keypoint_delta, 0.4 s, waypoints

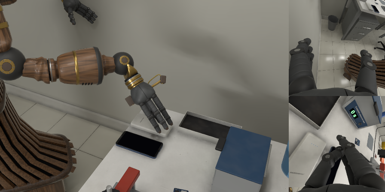R 53 654 730, 55 67 -50, 10 -65 -75, 0, tips 0 24 137, 23 8 156, 0 31 156, -23 8 155. L -324 615 1497, 61 57 -54, -54 -20 -82, 126, tips 0 76 145, 23 -74 147, 0 -74 147, -23 -74 147. Camera 727, 0 60 80, 100 0 0

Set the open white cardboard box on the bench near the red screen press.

R568497513535483524524493518t500508494i500501500m500486498r500502500 L500500500
